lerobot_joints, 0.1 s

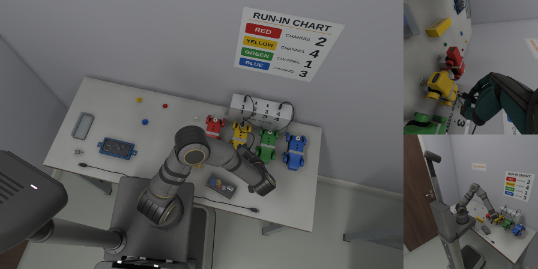R joints 29 34 -50 120 -94 -87 -15, 322 -298 177, 62 -30 -73, 55 83 13, 1, tips 16 28 90, 16 46 92, 5 38 52. Torso joints 591. Base. Camera -77 -158 1245, 38 4 -92, 10 -100 0
{"j1.pos": 29.3, "j2.pos": 34.2, "j3.pos": -49.9, "j4.pos": 119.6, "j5.pos": -93.9, "j6.pos": -86.7, "j7.pos": -15.0, "grip.pos": 2, "thumb_x.pos": 15.6, "thumb_y.pos": 28.0, "thumb_z.pos": 89.7, "index_x.pos": 15.6, "index_y.pos": 46.0, "index_z.pos": 91.8, "middle_x.pos": 5.5, "middle_y.pos": 37.7, "middle_z.pos": 52.4, "t1.pos": 590.8, "forward.pos": 0.0, "left.pos": 0.0, "turn_left.pos": 0.0}

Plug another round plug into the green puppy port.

{"j1.pos": 37.0, "j2.pos": 45.5, "j3.pos": -44.2, "j4.pos": 106.7, "j5.pos": -86.5, "j6.pos": -91.8, "j7.pos": -24.5, "grip.pos": 0, "thumb_x.pos": 17.0, "thumb_y.pos": 42.2, "thumb_z.pos": 82.5, "index_x.pos": 18.4, "index_y.pos": 32.6, "index_z.pos": 82.5, "middle_x.pos": 5.5, "middle_y.pos": 37.7, "middle_z.pos": 52.6, "t1.pos": 590.9, "forward.pos": 0.0, "left.pos": 0.1, "turn_left.pos": 0.0}
